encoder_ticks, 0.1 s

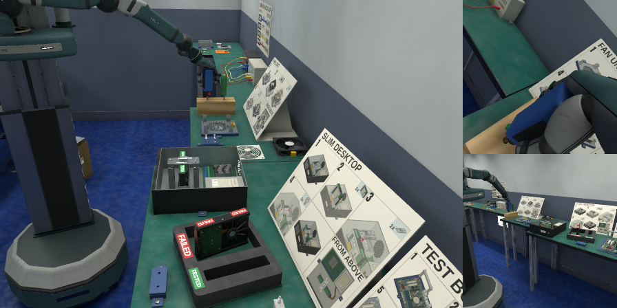R joints -94 83 43 13 0, -6 769 153, -1 5 -100, -6 100 5, 57, tips 15 11 124, 21 83 126, 4 83 126. Torso joints 857. Base. Camera 1580 168 661, -80 37 -47, 41 91 2
981,2997,2541,2200,2051,57,15,11,124,21,83,126,4,83,126,857,0,0,2048

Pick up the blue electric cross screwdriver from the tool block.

981,3002,2537,2199,2050,57,15,11,124,21,83,126,4,82,126,857,0,0,2048
